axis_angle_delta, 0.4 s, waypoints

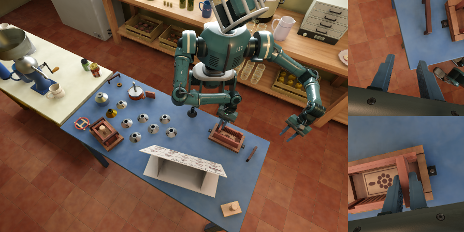R 415 -4 104, 35 -20 -92, -50 -87 0, 11. L 518 319 175, 22 -32 -92, -82 -57 0, 36. Base. Camera 1003 -294 1152, -53 0 -85, 0 100 0

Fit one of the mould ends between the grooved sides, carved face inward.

right position: 0.0 0.0 -1.0; gripper: 0.7
left position: 0.0 0.0 0.0
base: 0.0 0.0 0.0
